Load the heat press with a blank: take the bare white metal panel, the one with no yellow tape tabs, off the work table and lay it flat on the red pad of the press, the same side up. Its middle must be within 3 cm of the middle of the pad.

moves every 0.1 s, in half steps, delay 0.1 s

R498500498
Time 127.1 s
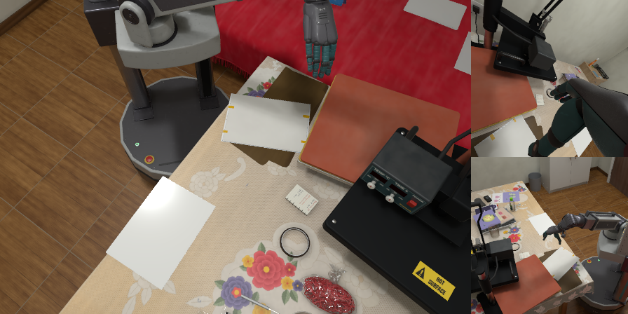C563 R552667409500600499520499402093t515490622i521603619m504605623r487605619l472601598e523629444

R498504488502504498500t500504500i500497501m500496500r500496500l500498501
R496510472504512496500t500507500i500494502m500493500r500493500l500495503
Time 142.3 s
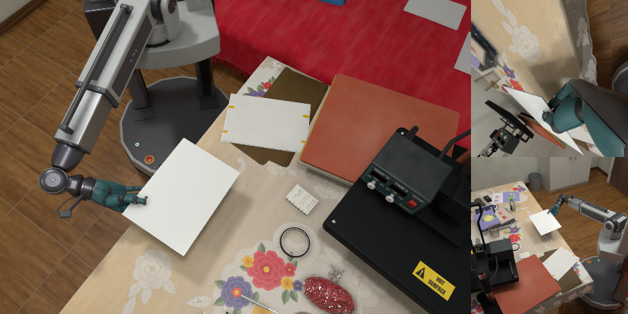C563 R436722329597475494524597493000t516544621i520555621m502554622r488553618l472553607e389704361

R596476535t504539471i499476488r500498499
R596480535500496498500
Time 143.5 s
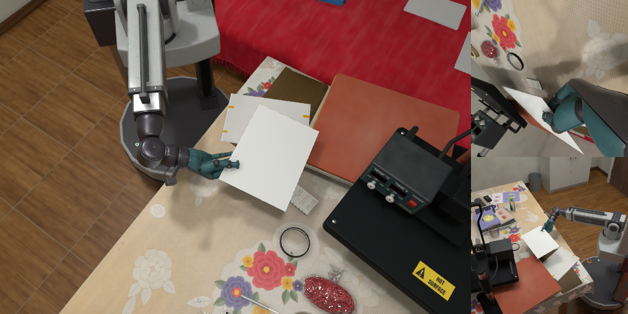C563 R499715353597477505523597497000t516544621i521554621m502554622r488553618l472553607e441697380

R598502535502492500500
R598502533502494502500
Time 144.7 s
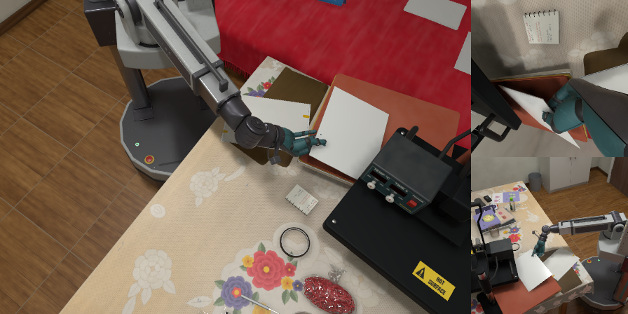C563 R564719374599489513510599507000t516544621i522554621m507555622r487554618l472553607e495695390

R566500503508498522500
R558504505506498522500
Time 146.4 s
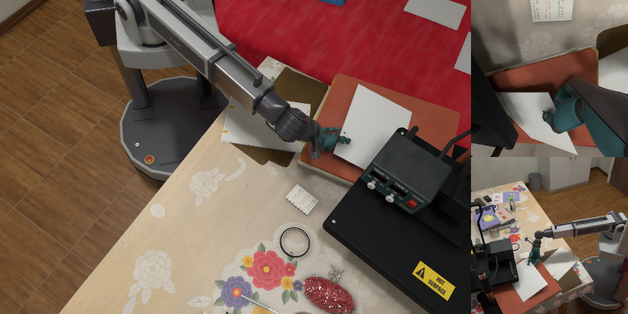C563 R582722377598512515487599510000t516545621i522554621m507555622r487555619l472553607e518688389

R508502506500498508500
R518502512498498516500
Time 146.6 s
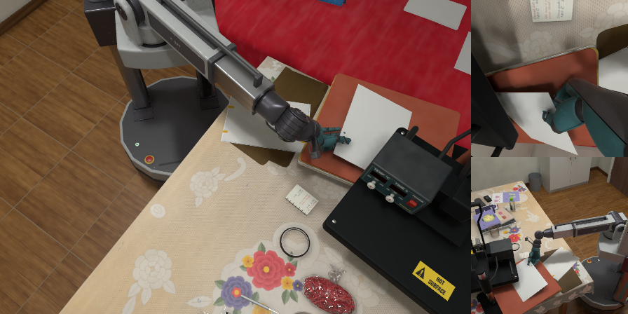C563 R582722377598512515486599510000t516545621i522554621m507555622r487555619l472553607e518688389

R524502514498498518500
R522502512498498518500
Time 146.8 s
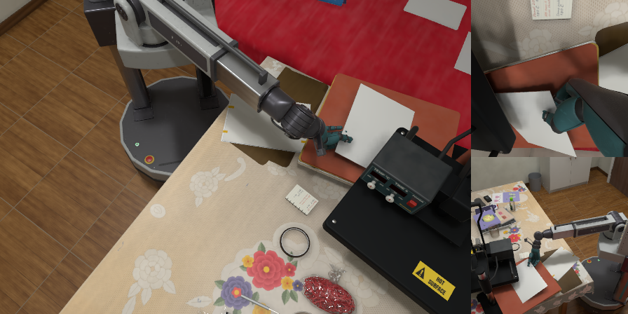C563 R584723379597519516479597509000t516545621i522554621m507555622r487555619l472553607e522686390

R518502510498498514500
R512500506500498510500t503537474m498486493r502491496
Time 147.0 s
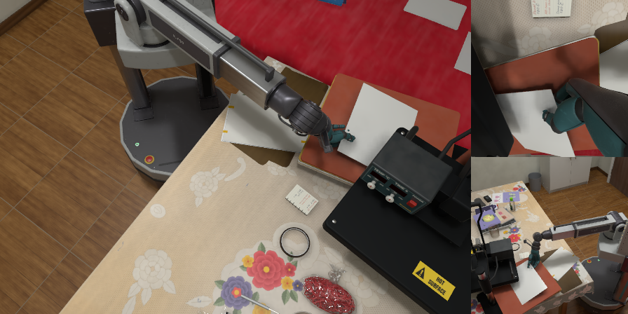C563 R586723380595525516473596507000t516545621i522554621m507555623r487556619l472553607e526684391

R506500504500498506500
hold
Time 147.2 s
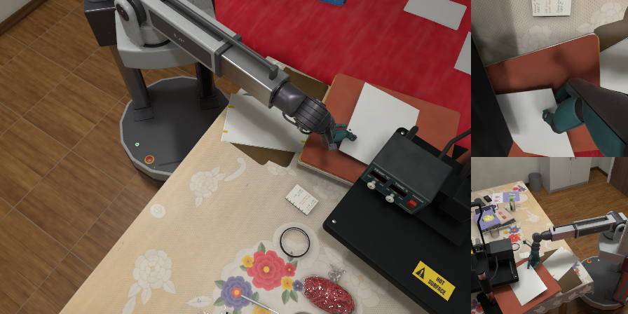C563 R587723381595528516471595507000t516545621i522554621m509555623r488556619l472553607e529683391

Rt503536474m496484491
hold
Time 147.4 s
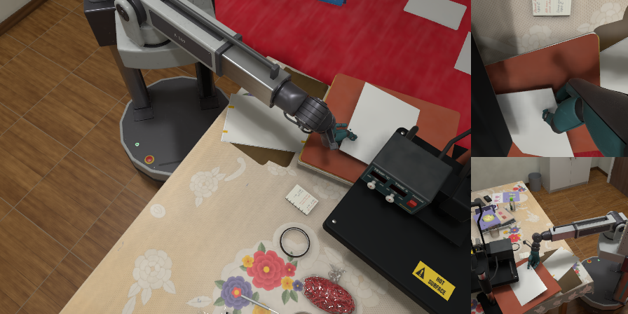C563 R588723381594528516470595506000t516545621i522554621m509555623r488556619l472553607e529683392

Rm497485492
Rm500488494
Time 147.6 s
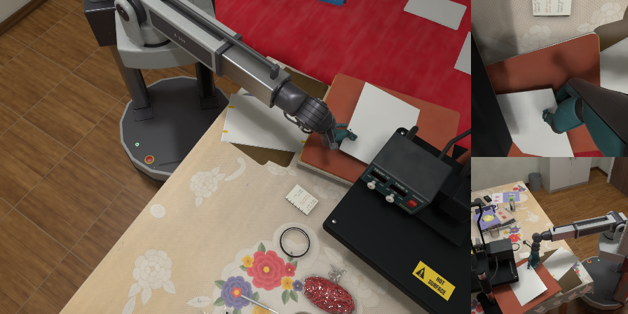C563 R588723381594528516470595506000t515545621i522554621m504555623r488556619l472553607e529683392

R500498498
Rt504536475m499486492
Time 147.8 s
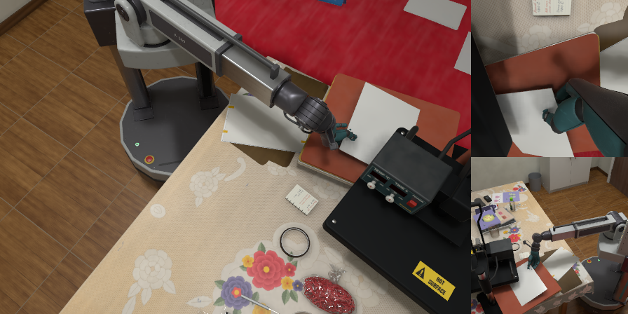C563 R588723381594528516470595506000t515545621i522554621m505555623r488556619l472553607e529683392

Rm501488494
Rm503490495
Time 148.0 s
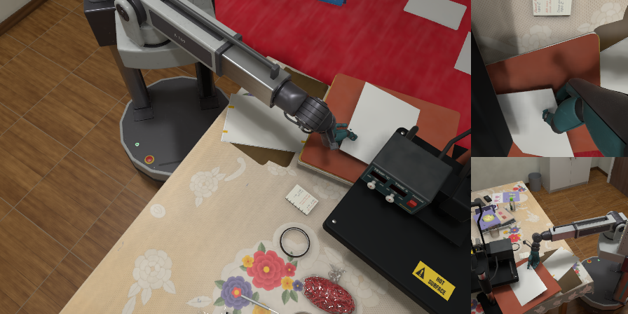C563 R588723381594528516470595506000t515545621i522554621m501555623r488555619l472553607e529683392

hold
hold
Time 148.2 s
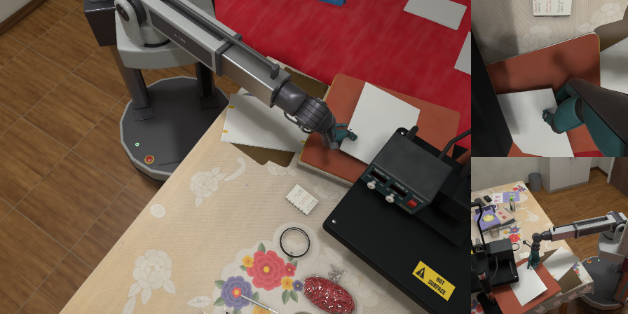C563 R588723381594528516470595506000t516545621i522554621m503555623r488555619l472553607e529683392

R500498498498504504500t501520489i499488495m500494497r500496498
R500496498496506508500t499500500i500499500m499500500r499500500
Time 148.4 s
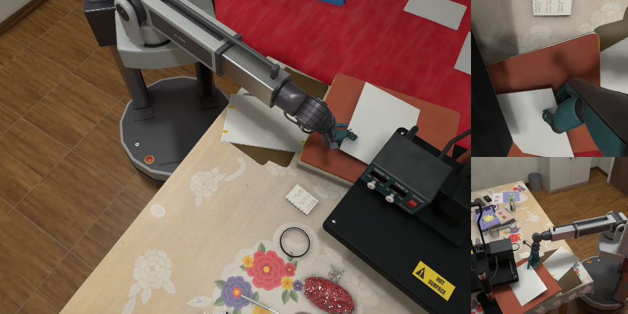C563 R588723381594529516470595506000t516545621i522555621m504555623r488555619l472553607e529683392

R502496500494504514500t500499500i499500500m499500500r500501500l500501500
R502498498494500518500i499500500m499501500
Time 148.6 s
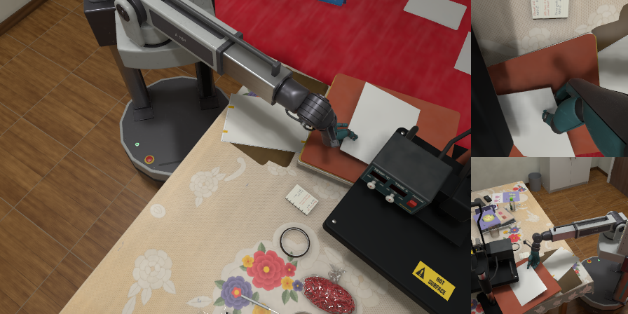C563 R588723381594531514468595505000t516544621i522555621m503556623r488556619l472553607e530682393

R504498498492496522500t500500499i499500500r501501500l500502500
R502500500490496524500t500500499m500502499r500502500l499502500
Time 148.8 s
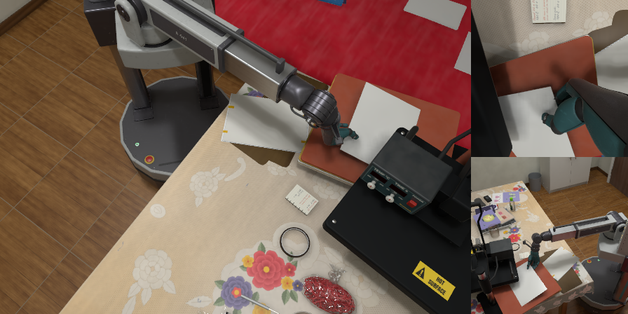C563 R588723381591539513460592502000t516542622i521557622m502556623r488557619l472554606e533680394

R500502500490496524500t500496499i500503501m500505500r500505500l499505501
R500502500490496522500t499492500i500507501m500508500r500508500l499510501
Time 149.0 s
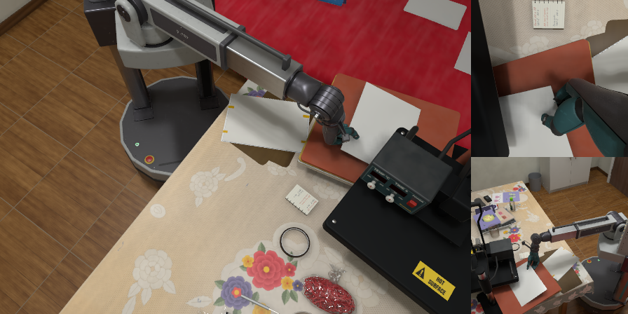C563 R588724381587548512452588498003t516539622i521559622m502557623r488558619l472555607e537677395

R496500500492496520500t499488500i500510501m501510500r500505500l500514501
R490498498494498516500t499484500i500514500m501510500r500507500l501515500
